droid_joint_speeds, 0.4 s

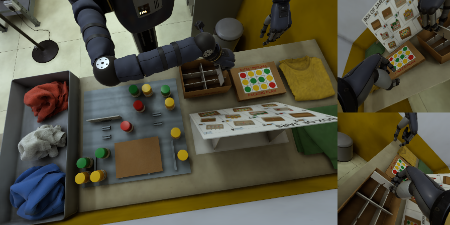R joints 92 9 -89 90 89 -54 6, 478 152 125, -2 2 -100, 25 97 1, 0, tips 16 42 123, 21 56 124, 4 55 123, -10 40 66, -22 39 59. L joints 75 88 -66 116 87 -62 10, 473 378 153, 0 0 -100, -94 33 0, 13, tips 15 -27 124, 15 -66 125, 7 -44 74, -10 -40 66, -22 -39 59. Torso joints 579. Base. Camera 729 -193 733, -27 8 -96, 47 88 -6

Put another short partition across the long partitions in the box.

[-0.10, 0.05, 0.03, -0.01, 0.07, 0.04, -0.04, 1.00, 0.000, 0.000, 0.000, 0.000, 0.000, 0.000, 0.000, 0.000, 0.000, 0.000, 0.000, 0.000, 0.000, 0.000, 0.000, 0.00, 0.00, 0.00, 0.00, 0.00, 0.00, -0.01, 0.87, 0.000, 0.000, 0.000, 0.000, 0.000, 0.000, 0.000, 0.000, 0.000, 0.000, 0.000, 0.000, 0.000, 0.000, 0.000, 0.000, 0.000, 0.000, 0.000]
